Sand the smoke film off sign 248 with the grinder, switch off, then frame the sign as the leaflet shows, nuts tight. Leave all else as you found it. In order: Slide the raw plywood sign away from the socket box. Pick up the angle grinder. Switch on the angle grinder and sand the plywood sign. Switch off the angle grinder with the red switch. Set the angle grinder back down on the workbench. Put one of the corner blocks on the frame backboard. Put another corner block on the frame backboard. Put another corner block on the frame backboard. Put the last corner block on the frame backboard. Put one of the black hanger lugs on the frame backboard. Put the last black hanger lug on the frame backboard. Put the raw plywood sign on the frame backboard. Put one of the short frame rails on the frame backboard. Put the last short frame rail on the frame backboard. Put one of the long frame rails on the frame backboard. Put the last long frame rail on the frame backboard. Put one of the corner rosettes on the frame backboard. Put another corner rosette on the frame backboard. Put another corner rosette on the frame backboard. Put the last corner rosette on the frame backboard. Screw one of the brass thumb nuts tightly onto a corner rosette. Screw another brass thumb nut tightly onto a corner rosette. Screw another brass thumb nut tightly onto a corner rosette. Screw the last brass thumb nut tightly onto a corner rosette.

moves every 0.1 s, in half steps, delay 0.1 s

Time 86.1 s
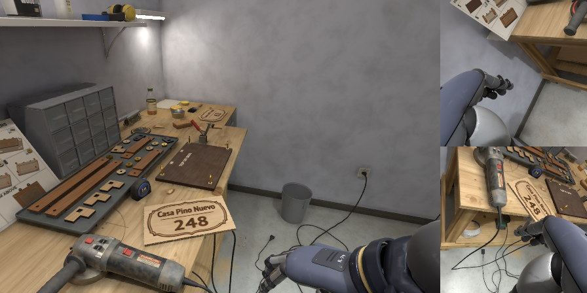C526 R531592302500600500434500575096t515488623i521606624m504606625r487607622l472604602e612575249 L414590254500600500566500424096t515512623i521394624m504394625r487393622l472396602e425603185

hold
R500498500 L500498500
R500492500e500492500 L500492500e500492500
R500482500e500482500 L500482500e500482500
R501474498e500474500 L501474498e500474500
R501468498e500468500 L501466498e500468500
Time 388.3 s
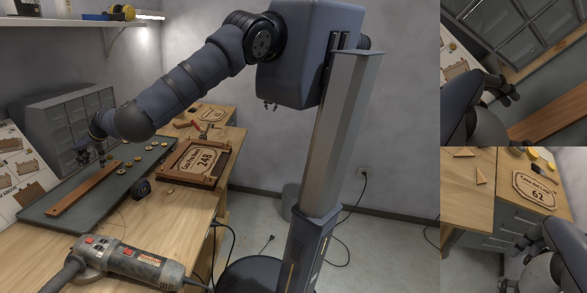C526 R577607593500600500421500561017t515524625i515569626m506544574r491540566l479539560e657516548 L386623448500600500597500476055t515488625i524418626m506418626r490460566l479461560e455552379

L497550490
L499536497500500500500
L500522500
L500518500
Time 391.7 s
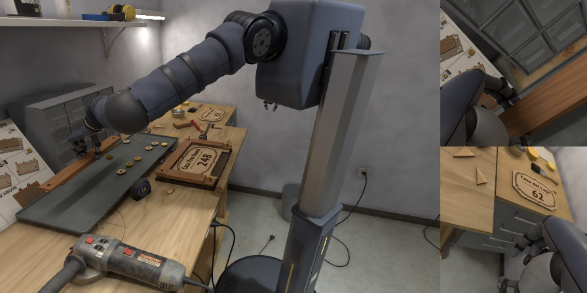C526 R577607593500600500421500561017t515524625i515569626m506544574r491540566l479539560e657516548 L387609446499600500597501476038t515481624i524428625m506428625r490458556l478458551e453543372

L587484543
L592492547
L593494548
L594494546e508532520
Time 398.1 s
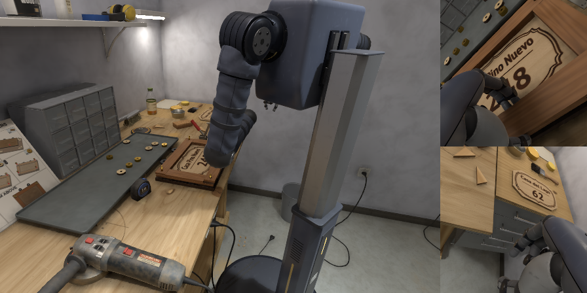C526 R577607593500600500421500561017t515524625i515569626m506544574r491540566l479539560e657516548 L506634494498600493597500476038t515481624i524428625m506428625r490458556l478458551e502589416

L503510499
L501506498
hold
hold
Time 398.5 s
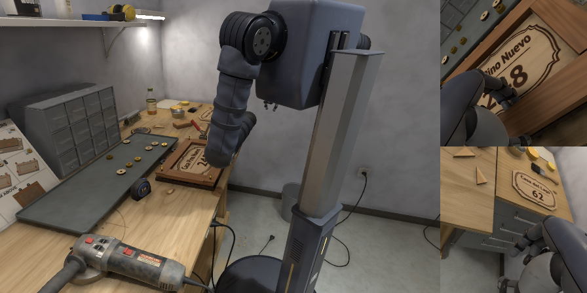C526 R577607593500600500421500561017t515524625i515569626m506544574r491540566l479539560e657516548 L506636494498600493597500476038t515481624i524428625m506428625r490458556l478458551e503589416

L503500499t502478495i499511498m499511497r500499500
Lt500492499i500504500m500504499
Lt500501500i500499500m500499500r500501500
Lt500502500i500498500m500498500r500501500
Lt500503500i500497500m500497500
L500500500t500504500i500497500m500497500
Lt500506500i500493500m500494499r500501504l500501501
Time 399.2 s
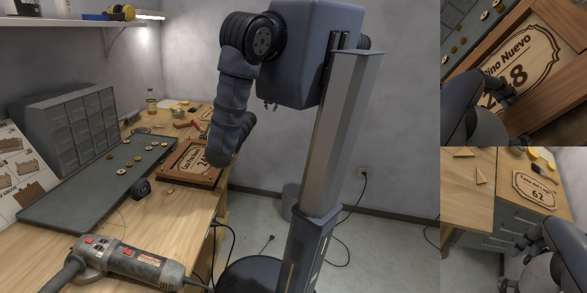C526 R577607593500600500421500561017t515524625i515569626m506544574r491540566l479539560e657516548 L506636494498600492597500476044t515484624i524424626m506424626r490458556l478458551e503589416

Lt500504500i500495500l501502505
Lt500502500i500497500m500497500r500501507l500501504
Ll500501503
Lt500499500r500500504l500500502
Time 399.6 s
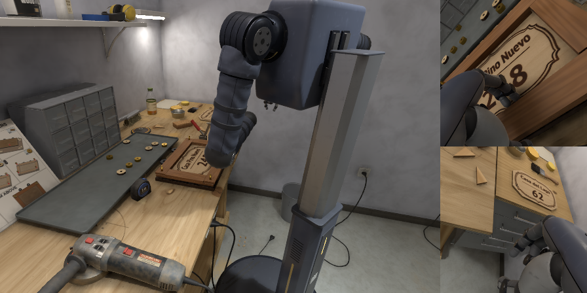C526 R577607593500600500421500561017t515524625i515569626m506544574r491540566l479539560e657516548 L506636494498600492597500476054t515488624i524419626m506419625r490460561l479460555e503589416

L500488500r500500502
L500474500r500500502l500500502
L500458500
L498448499l500500502
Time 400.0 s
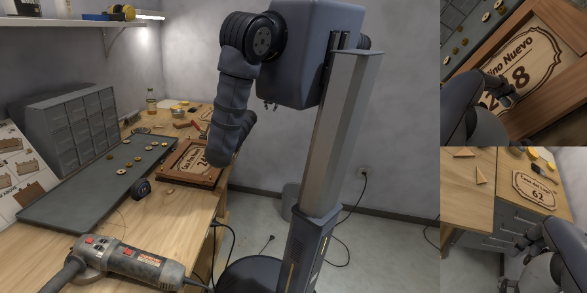C526 R577607593500600500421500561017t515524625i515569626m506544574r491540566l479539560e657516548 L506634494498600493597500476053t515487624i524419626m506419626r490460565l478460557e503589416

L498466499
L500490500
Ll501501501
hold
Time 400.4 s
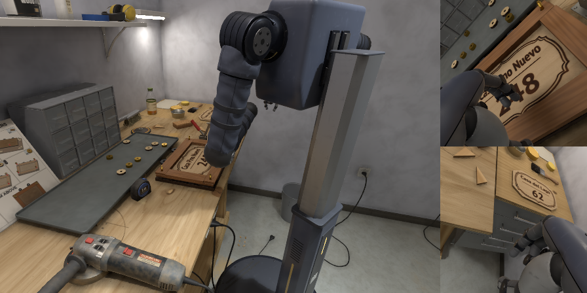C526 R577607593500600500421500561017t515524625i515569626m506544574r491540566l479539560e657516548 L506626494498600493597500476053t515487624i524419626m506419626r490460566l478460559e502589417

hold
Lt500503501i499497501m500505498
Lt500510501i496488501m499519488
Lt501519500i495481500m499532471
Lt501521498i494482498m500531458
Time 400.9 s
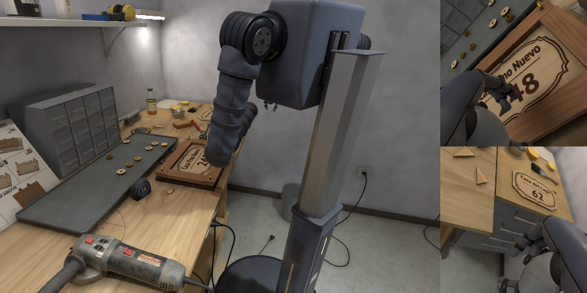C526 R577607593500600500421500561017t515524625i515569626m506544574r491540566l479539560e657516548 L506626494498600492597500476059t515497626i521406627m505439612r490460566l479461560e503589417

Li494488497m501516465
Lt500507498i498495498m500505478
Li498498499m501501491
hold
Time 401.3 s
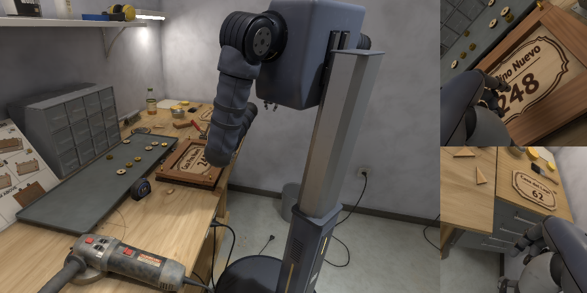C526 R577607593500600500421500561017t515524625i515569626m506544574r491540566l479539560e657516548 L506626494498600492597500476071t515511623i516395624m506456577r490460566l479461560e503589417

hold
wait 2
L480496508500506500500t500487502i500514502
L455494518500512500500t500483502i500517502e460492505
L430490531503518499500t500485501i500515501e443486505
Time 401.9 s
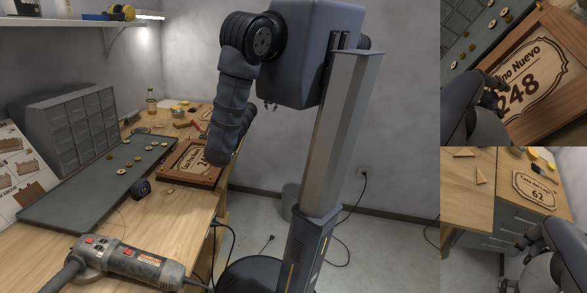C526 R577607593500600500421500561017t515524625i515569626m506544574r491540566l479539560e657516548 L505626495498600492597500474067t515510624i515398625m506457575r490460566l479461560e501589417

L413488537503522499500t500490500i500510500e434482502
L406488539503524499500t500490500i500510500e431478503
L405488541503526499500t500488500i500511500e434474502
L407488542503526499500t500493500i500504500m500500499l500500499e435472503
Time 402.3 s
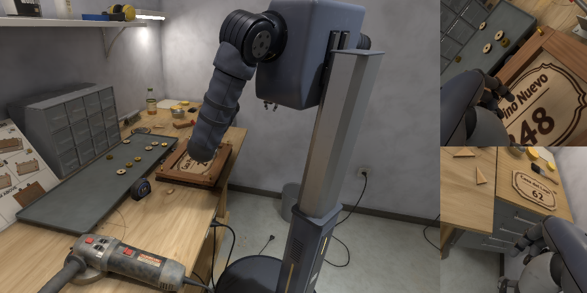C526 R577607593500600500421500561017t515524625i515569626m506544574r491540566l479539560e657516548 L487624503497600494591500459040t515492625i515416626m506457575r490460566l479461560e487585418

L408490540503524499500t500500499i500502500m500500499l500499500e439470504
L406494539503524497500t500498500i500502500m499500500l500499500
L405498541503526497500t500497499i501506499m499500500l500500501
L405502541504526499500t501485498i502517497m500500498r500500498l500500498
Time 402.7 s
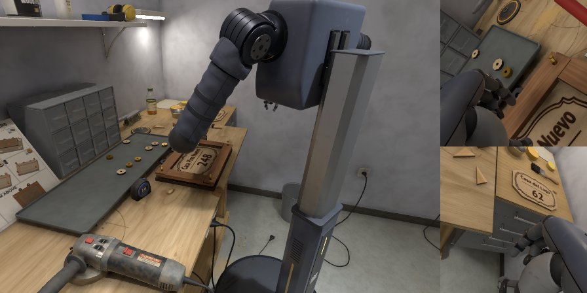C526 R577607593500600500421500561017t515524625i515569626m506544574r491540566l479539560e657516548 L466622512498600496581499442031t515486624i515422626m506456574r490460566l479460559e474578419

L405504541504524499500t500497500i500503500m501500500r499500500l500501500
L405506541503524497500t499502501i499495501
L407508542503526497500t499506501r500500501
L407510542503526499500e462460535
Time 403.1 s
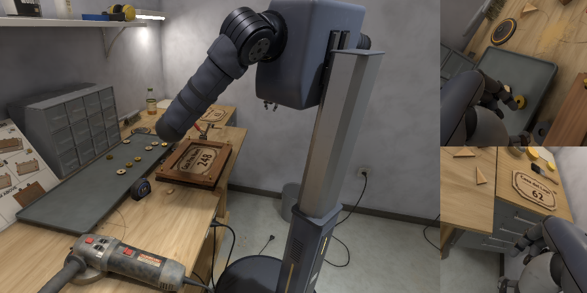C526 R577607593500600500421500561017t515524625i515569626m506544574r491540566l479539560e657516548 L445623522499600498569499427021t516479624i516429625m506457573r490460566l479461559e464571424

L410512538503524499500
L426508531503518499500
L448506522503514499500
L475504510
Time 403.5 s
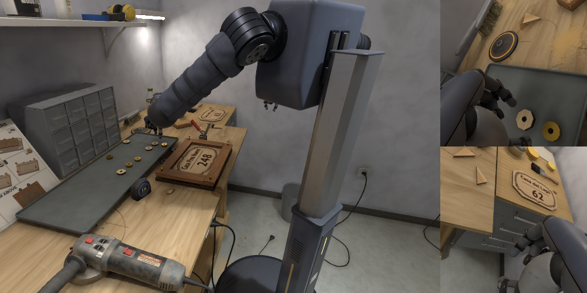C526 R577607593500600500421500561017t515524625i515569626m506544574r491540566l479539560e657516548 L426625530500600499555499416027t515482624i515424626m507457574r490460566l479461560e458563433

hold
hold
hold
hold
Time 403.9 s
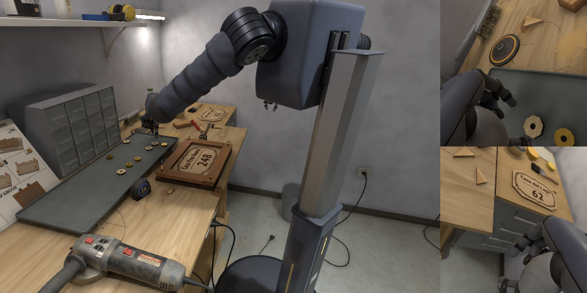C526 R577607593500600500421500561017t515524625i515569626m506544574r491540566l479539560e657516548 L422625532500600500552500414027t515482624i515424626m507457574r490460566l479461560e457561435

hold
L498516499
L498532499
L498544499500502500500
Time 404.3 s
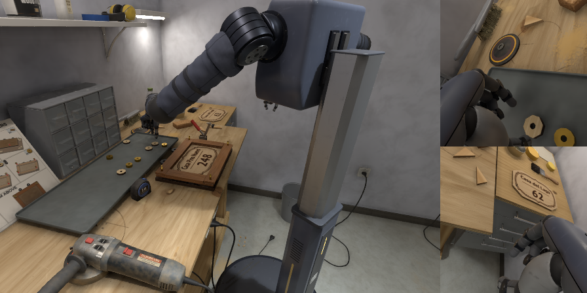C526 R577607593500600500421500561017t515524625i515569626m506544574r491540566l479539560e657516548 L422628531500600500552500415027t515482624i515424626m507457574r490460566l479461560e458562436

L498550499
L498542499
L500526500
L500512500
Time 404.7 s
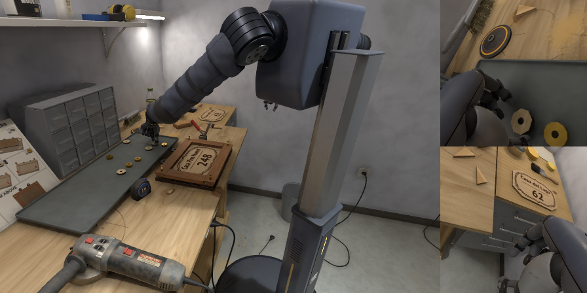C526 R577607593500600500421500561017t515524625i515569626m506544574r491540566l479539560e657516548 L422636532501600500551499414027t515482624i515424626m507457574r490460566l479461560e461563439

hold
Li500499500
hold
Lt500495500i500505500
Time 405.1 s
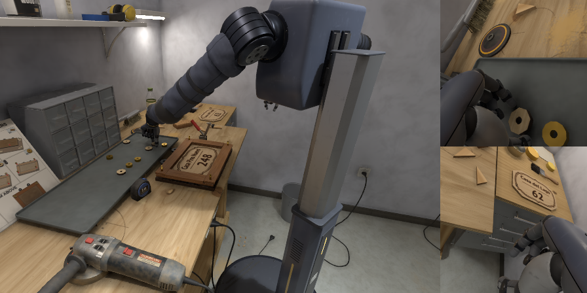C526 R577607593500600500421500561017t515524625i515569626m506544574r491540566l479539560e657516548 L422637532500600500551500414027t515482624i515424626m507457574r490460566l479461560e461563440

L501504498t500487500i500512500
hold
Lt500497499i501505499
Lt501495498i502508498m500500499r500499498l500499498
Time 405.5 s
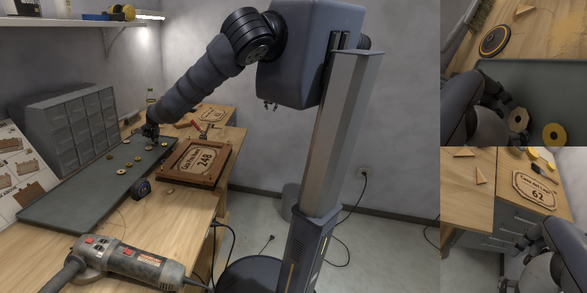C526 R577607593500600500421500561017t515524625i515569626m506544574r491540566l479539560e657516548 L422637532500600501551501414016t515475625i514429626m507457574r490460566l479461560e461563440

Lt501490497i502513497m500500497r500500497l501500497
Ll501499497
Lt501489498m500500497r500500497l501499497
L501500496m500500497r500500497
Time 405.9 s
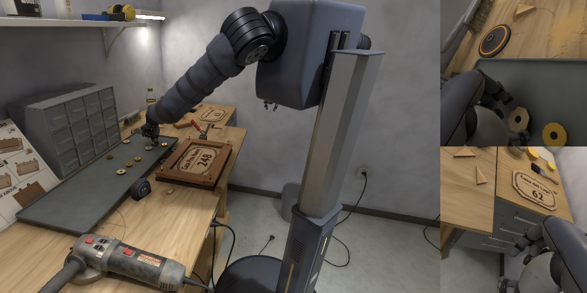C526 R577607593500600500421500561017t515524625i515569626m506544574r491540566l479539560e657516548 L422637532500600501551500414016t515475624i515431626m507456571r490460563l479461557e461563440

L499494496m500500497r500500497l500500498
L499486497m500500497r500500497l500500498
L500476500
L500464500m500500497r500499497l500499498
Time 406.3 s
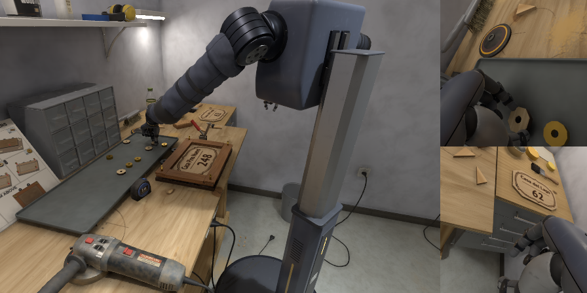C526 R577607593500600500421500561017t515524625i515569626m506544574r491540566l479539560e657516548 L422636531500600500551500414016t515475624i515431626m507456568r490460560l479460554e461563439

L500448500
L500422500m500500497l500499498
L502404501m500499498r499499499e468474476
L509404503500500500500
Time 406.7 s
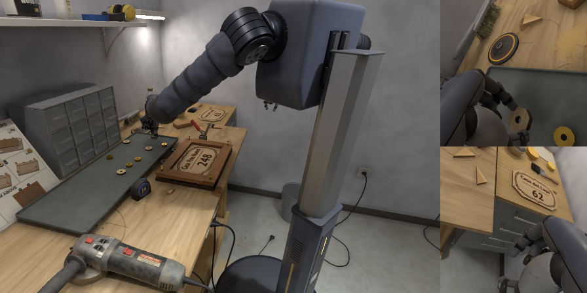C526 R577607593500600500421500561017t515524625i515569626m506544574r491540566l479539560e657516548 L422621532500600500551500414016t515475624i515431626m507456564r490459557l478459552e455560434

L524416504
L551442512m500499499r500498499
L579470517
L596490521
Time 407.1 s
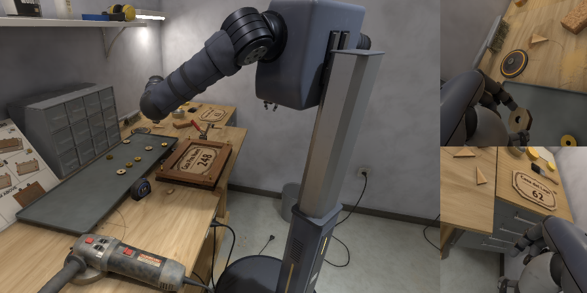C526 R577607593500600500421500561017t515524625i515569626m506544574r491540566l479539560e657516548 L428606533500600500551500414017t515475624i515431626m507455563r490458556l478459551e453558432

L602496523
L605502522
L598510522
L575532516
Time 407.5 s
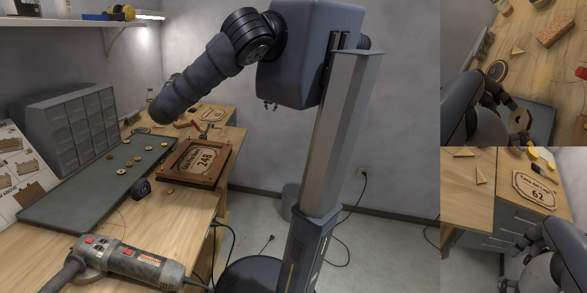C526 R577607593500600500421500561017t515524625i515569626m506544574r491540566l479539560e657516548 L450605538500600500551500414017t515475624i515431626m507455563r490457556l478459551e459563436

L550554509e526520509
L524560504e520514503
L506554500e515512501
L500532500
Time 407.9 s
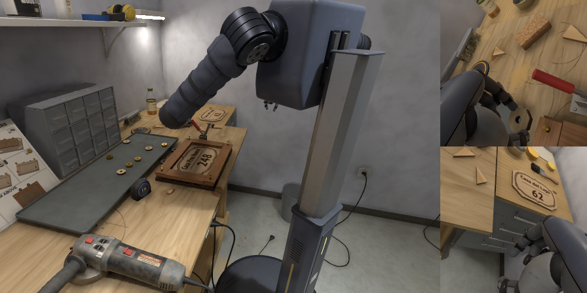C526 R577607593500600500421500561017t515524625i515569626m506544574r491540566l479539560e657516548 L462615540500600500551500414017t515475624i515431626m507455563r490457556l478459551e465568438

hold
hold
hold
L510502497
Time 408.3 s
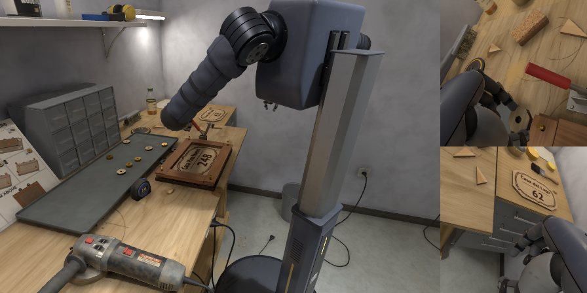C526 R577607593500600500421500561017t515524625i515569626m506544574r491540566l479539560e657516548 L462619540500600500551500414017t515475624i515431626m507455563r490457556l478459551e466569438

L518504498
L513508498
L504512499
L503516499
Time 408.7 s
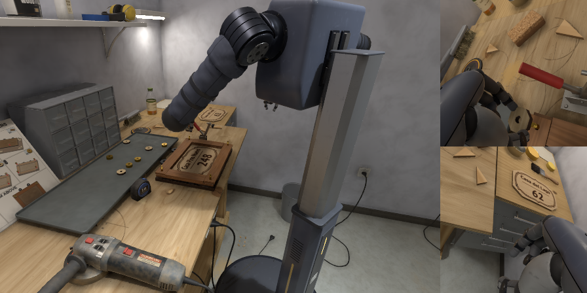C526 R577607593500600500421500561017t515524625i515569626m506544574r491540566l479539560e657516548 L465620540500600500551500414017t515475624i515431626m507455563r490457556l478459551e467569438

L500518500
L498518499
L501518498
L501516498
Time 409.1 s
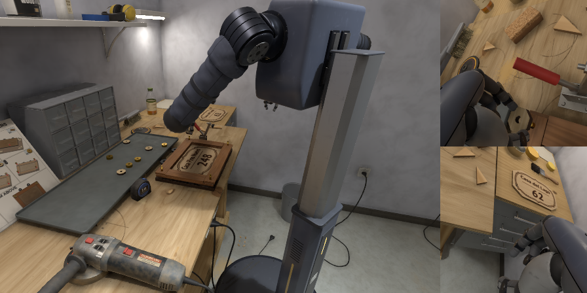C526 R577607593500600500421500561017t515524625i515569626m506544574r491540566l479539560e657516548 L465624540500600500551500414017t515475624i515431626m507455563r490457556l478459551e468570438

L500516500
L500524500
L500530500
L500526500
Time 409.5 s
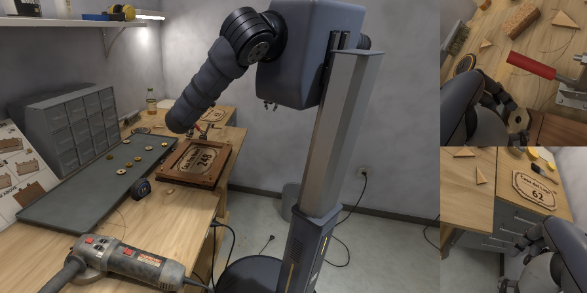C526 R577607593500600500421500561017t515524625i515569626m506544574r491540566l479539560e657516548 L465628540500600500551500414017t515475624i515431626m507455563r490457556l478459551e470571438

L500518500
hold
L500502500
hold
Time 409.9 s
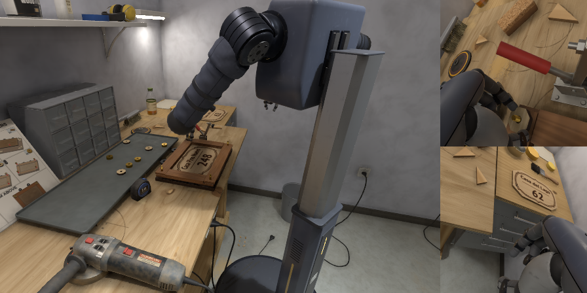C526 R577607593500600500421500561017t515524625i515569626m506544574r491540566l479539560e657516548 L465632540500600500551500414017t515475624i515431626m507455563r490457556l478459551e471572439

hold
Lt500491498i501508498
Lt500497499i500503499
Lt500501500i500499500
Lt500502500i500498500
Lt500503500i500497500
Lt500504500i500496500
Lt500505500i500495500m500501505r500502503l500500503
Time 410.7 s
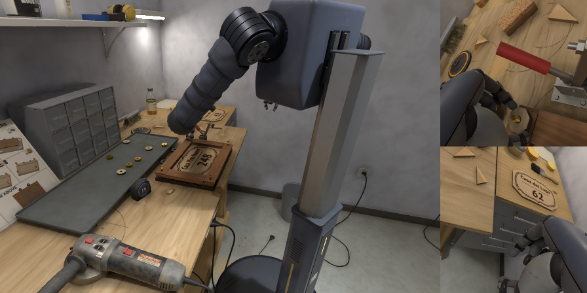C526 R577607593500600500421500561017t515524625i515569626m506544574r491540566l479539560e657516548 L465632540500600500551500414020t515477624i514428625m507455563r490457556l478459551e471572439

Lm500502507r500503504l500501503
Lm500502507r500502507l501502506
Lm499500506r500500504
L501498498i500501500m499500505r500500503l500500503
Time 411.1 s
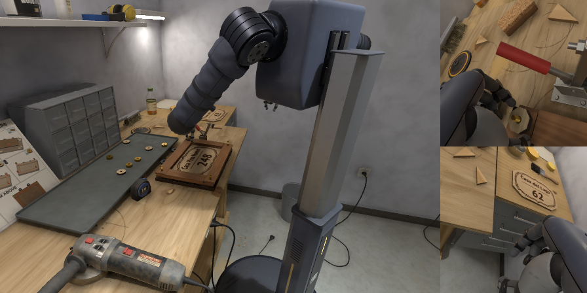C526 R577607593500600500421500561017t515524625i515569626m506544574r491540566l479539560e657516548 L465632540500600500551500414026t515482624i514424626m507457569r490460560l478460555e471572439

L501488498r500500502l500500502
L500476500m500500502r500500502l500500502
L498458499r500500502
L498444499r500500502
